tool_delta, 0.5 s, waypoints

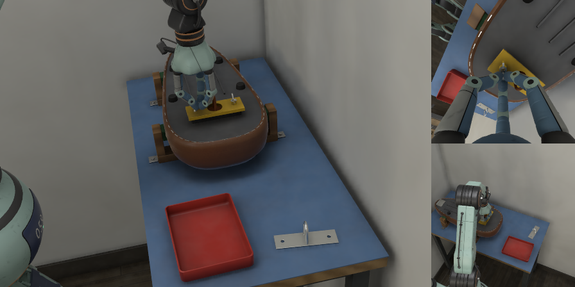R -94 608 1039, 1 100 1, 93 -1 36, 0, tips 0 -8 147, 7 5 147, -6 3 146. Base. Camera 767, -5 57 82, 100 10 0

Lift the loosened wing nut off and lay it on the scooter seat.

R496501496500500499500t500509495i490492494m509496495 B500500500
